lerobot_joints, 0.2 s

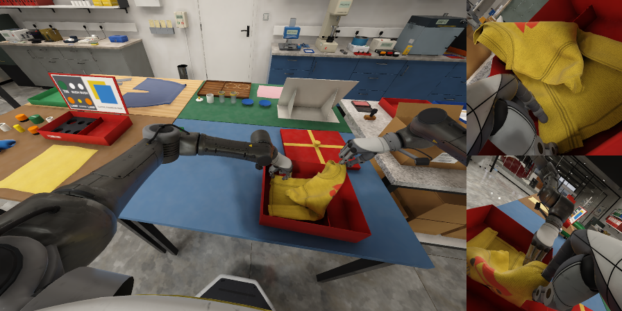R joints 41 70 -34 89 129 -75 -71, 597 -355 157, 1 29 -96, 4 95 29, 0, tips 17 40 135, 18 57 136, 7 49 67, -11 46 60. L joints 70 23 -82 91 75 -41 -13, 597 -136 29, 10 -1 -100, 4 100 0, 18, tips 15 -26 134, 17 -75 135, 6 -47 81, -11 -44 71. Torso joints 746. Base. Head 9 46. Camera 136 9 626, 69 11 -72, 15 -99 0
{"right_j1.pos": 41.0, "right_j2.pos": 70.4, "right_j3.pos": -33.7, "right_j4.pos": 88.7, "right_j5.pos": 128.8, "right_j6.pos": -74.6, "right_j7.pos": -71.0, "right_grip.pos": 0, "right_thumb_x.pos": 16.7, "right_thumb_y.pos": 39.5, "right_thumb_z.pos": 134.8, "right_index_x.pos": 18.1, "right_index_y.pos": 57.4, "right_index_z.pos": 136.2, "right_middle_x.pos": 7.0, "right_middle_y.pos": 48.7, "right_middle_z.pos": 67.3, "right_ring_x.pos": -10.8, "right_ring_y.pos": 46.2, "right_ring_z.pos": 60.2, "left_j1.pos": 70.2, "left_j2.pos": 23.2, "left_j3.pos": -81.7, "left_j4.pos": 90.6, "left_j5.pos": 74.9, "left_j6.pos": -41.4, "left_j7.pos": -13.5, "left_grip.pos": 18, "left_thumb_x.pos": 14.6, "left_thumb_y.pos": -26.5, "left_thumb_z.pos": 133.8, "left_index_x.pos": 16.8, "left_index_y.pos": -74.9, "left_index_z.pos": 135.2, "left_middle_x.pos": 6.3, "left_middle_y.pos": -47.0, "left_middle_z.pos": 80.6, "left_ring_x.pos": -10.7, "left_ring_y.pos": -43.6, "left_ring_z.pos": 71.1, "t1.pos": 746.1, "forward.pos": 0.0, "left.pos": 0.0, "turn_left.pos": 0.0, "pan.pos": 8.5, "tilt.pos": 45.8}

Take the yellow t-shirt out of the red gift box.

{"right_j1.pos": 41.0, "right_j2.pos": 70.4, "right_j3.pos": -33.7, "right_j4.pos": 88.7, "right_j5.pos": 128.8, "right_j6.pos": -74.6, "right_j7.pos": -71.0, "right_grip.pos": 0, "right_thumb_x.pos": 20.5, "right_thumb_y.pos": 71.9, "right_thumb_z.pos": 120.1, "right_index_x.pos": 23.7, "right_index_y.pos": 24.8, "right_index_z.pos": 120.0, "right_middle_x.pos": 7.0, "right_middle_y.pos": 47.9, "right_middle_z.pos": 67.9, "right_ring_x.pos": -10.7, "right_ring_y.pos": 45.4, "right_ring_z.pos": 60.8, "left_j1.pos": 69.9, "left_j2.pos": 23.0, "left_j3.pos": -81.8, "left_j4.pos": 90.5, "left_j5.pos": 74.5, "left_j6.pos": -41.1, "left_j7.pos": -13.5, "left_grip.pos": 17, "left_thumb_x.pos": 14.9, "left_thumb_y.pos": -27.1, "left_thumb_z.pos": 133.9, "left_index_x.pos": 16.0, "left_index_y.pos": -74.7, "left_index_z.pos": 135.2, "left_middle_x.pos": 6.2, "left_middle_y.pos": -47.0, "left_middle_z.pos": 80.6, "left_ring_x.pos": -10.7, "left_ring_y.pos": -43.5, "left_ring_z.pos": 71.5, "t1.pos": 746.1, "forward.pos": 0.0, "left.pos": 0.0, "turn_left.pos": 0.0, "pan.pos": 8.5, "tilt.pos": 45.8}
